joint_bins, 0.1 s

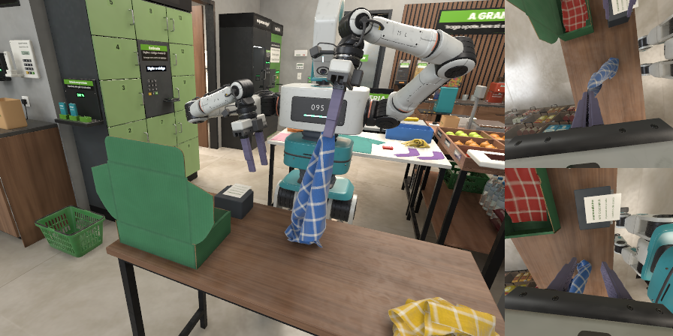R joints 81 49 -62 121 101 -97 -3, 369 -140 223, 0 25 -97, -97 22 6, 60. L joints 133 27 -102 86 119 -90 146, 481 102 392, 21 -8 -98, -98 3 -21, 2. Torso joints 403. Base. Camera 1186 205 558, -85 -38 -36, -42 91 2

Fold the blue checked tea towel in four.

130 126 125 128 127 129 131 120 125 131 126 130 124 131 123 7 129 128 128 128
